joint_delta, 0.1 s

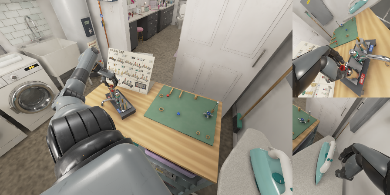R joints 12 46 -12 130 37 -87 30, 527 -238 1109, 0 0 -100, 98 18 0, 34, tips 17 21 123, 26 72 125, 6 72 125, -15 72 121. L joints -14 62 46 60 90 -95 -83, 277 728 1023, 4 0 -100, -81 59 -4, 24, tips 16 -26 124, 25 -67 125, 6 -67 125, -13 -41 64. Torso joints 789. Base. Head 54 45. Camera 98 66 1546, 42 57 -71, 81 -59 0

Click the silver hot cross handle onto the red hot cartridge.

R500500500500500500500501t500500500i500500500m500500500r500500500 L495503502510499496511500t500500500i500500500m500501500r500500501 B500500500 E501500
